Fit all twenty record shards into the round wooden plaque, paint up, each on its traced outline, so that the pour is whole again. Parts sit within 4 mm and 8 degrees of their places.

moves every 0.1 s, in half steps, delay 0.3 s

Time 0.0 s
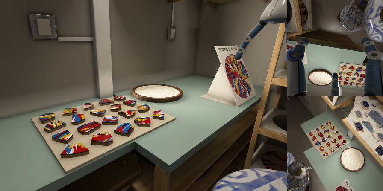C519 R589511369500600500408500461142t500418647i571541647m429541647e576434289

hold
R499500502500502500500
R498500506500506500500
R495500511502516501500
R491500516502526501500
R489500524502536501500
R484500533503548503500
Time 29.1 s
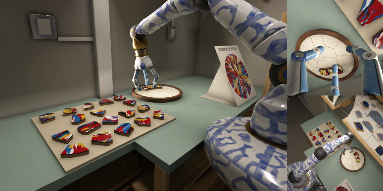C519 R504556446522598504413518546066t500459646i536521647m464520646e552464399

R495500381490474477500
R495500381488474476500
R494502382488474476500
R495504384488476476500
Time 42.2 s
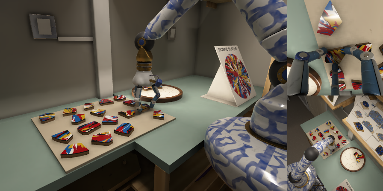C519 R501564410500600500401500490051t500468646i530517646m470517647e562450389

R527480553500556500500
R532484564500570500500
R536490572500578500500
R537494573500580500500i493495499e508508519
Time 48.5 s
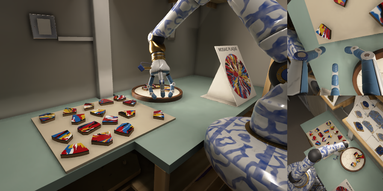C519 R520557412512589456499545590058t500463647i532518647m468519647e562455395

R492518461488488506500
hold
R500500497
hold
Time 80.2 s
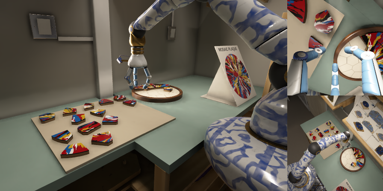C519 R488554439500600501569499573057t500464646i532518646m468518647e544462387

R423504406500472500500
R426516409500474500500
R433526419499478502500
R449536439499484502500
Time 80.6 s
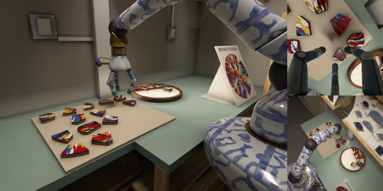C519 R471554418500600501552499586057t500464646i532518646m468518647e536464379

R465540456499488502500
R484526478
R496508495500498500500
R500500500
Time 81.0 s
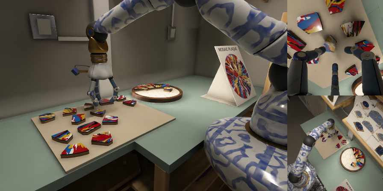C519 R458561401500600500538500592057t500464646i532518646m468518646e529470374

hold
R500500500
R502508501499498502500
R503518502
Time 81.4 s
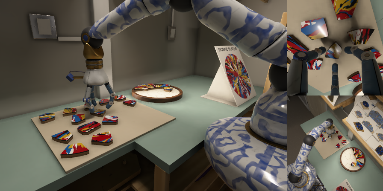C519 R456563399500600500536500593057t500464646i532518646m468518647e528471374

R502520501
R500516500
R500508500
hold
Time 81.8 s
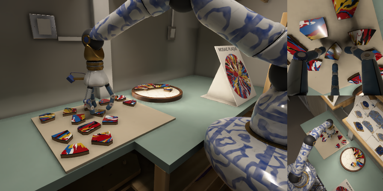C519 R457566400500600500535500594057t500464646i532518646m468518646e528472374

hold
Rt500502500i498499500m502499500
R500500500t500505500i496498500m504498500
hold
Rt500505500i496498500m504498500
Rt500505500i496498500m504498500
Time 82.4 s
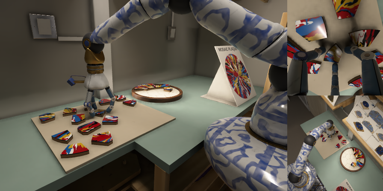C519 R457567400500600500535500594055t500464646i531518646m469518646e528472374

Ri496498500m504498500
Rt500499500i496498500m500499500
Rt500502499i497498499m503498499
Rt500506498i493496497m507496497
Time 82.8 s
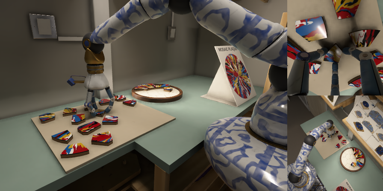C519 R457568400500600500535500594044t500471647i526515647m473516647e528472374

hold
Ri494497498m508496498
hold
R500498500m507496498
R500484500
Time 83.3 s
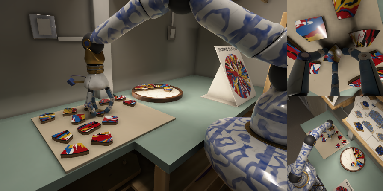C519 R457568400500600500535500594043t500471646i525514646m474515646e528472374

R502470501
R508470506500494500500
R517478518500486500500
R535480534500470500500
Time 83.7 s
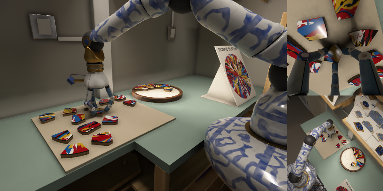C519 R457564400500600500535500594043t500471646i525515646m474515646e528471374

R553476553500454500500
R569482568498442499500
R579490578498432499500
R584494581501428498500e557476551
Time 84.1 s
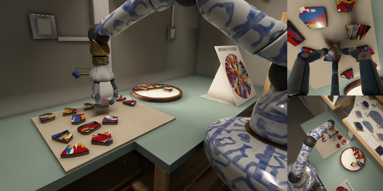C519 R464559407499600500514500599043t500471646i525515646m474515646e534466378

R584496581501428498500
R582500580498428499500
R581500582498428499500
R583500583501430498500
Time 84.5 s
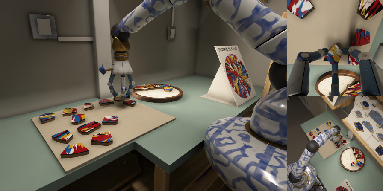C519 R482558425500600500461500592043t500471646i525515646m474515646e547460389

R584500581501428498500
R582498580500428500500
R581498582500428500500
R581500582501428498500
